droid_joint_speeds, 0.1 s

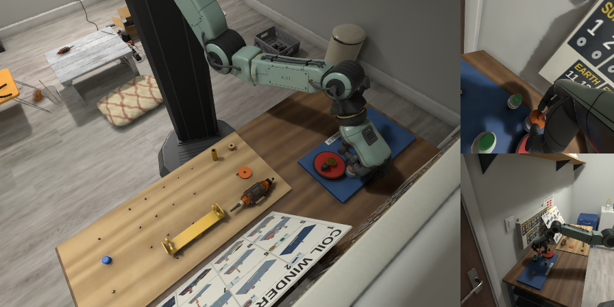R joints -38 31 76 -9 -71 14, 644 422 60, 0 0 -100, 91 41 0, 19, tips 22 29 129, 23 82 131, 8 53 81, -13 50 72. Torso joints 697. Base. Camera 902 35 673, -54 9 -84, 23 97 -5

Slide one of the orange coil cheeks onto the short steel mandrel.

[0.00, 0.00, 0.00, 0.00, 0.00, 0.00, 0.82, 0.000, 0.000, 0.000, 0.000, 0.010, 0.000, 0.000, 0.000, 0.000, 0.000, 0.000, 0.000, 0.000, 0.000, 0.000, 0.00]
